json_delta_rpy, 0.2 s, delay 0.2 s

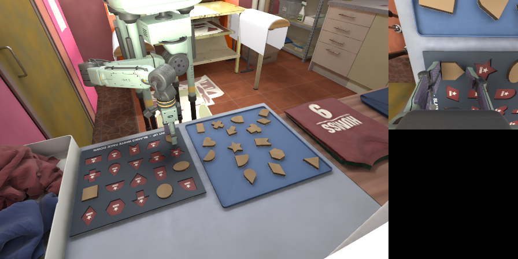R 530 -175 36, 0 0 -100, 98 -19 0, 57. Base. Camera 1099 -360 558, -68 34 -65, 49 87 -5

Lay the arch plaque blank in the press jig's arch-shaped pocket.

{"arm": {"position": {"x": 3.2, "y": 24.1, "z": 9.6}, "rotation": {"roll": 0.0, "pitch": 0.0, "yaw": 2.3}, "grip": 0.37}}
